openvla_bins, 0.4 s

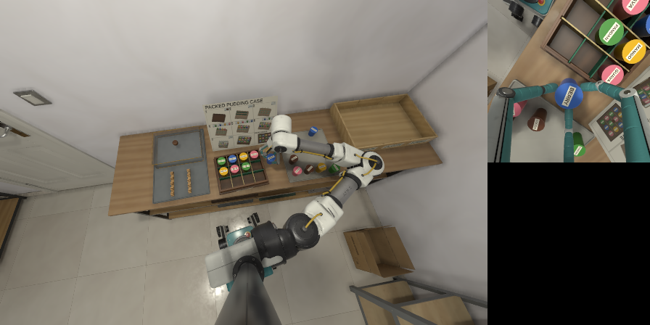R 152 -26 936, 1 39 92, -31 -87 38, 44, tips 0 -28 199, 25 15 199, -24 14 199. Base. Camera 981, 0 -39 -92

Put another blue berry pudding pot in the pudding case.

88 146 152 128 142 157 42 128 128 128 128 128 128 128 128 128 128 128 128
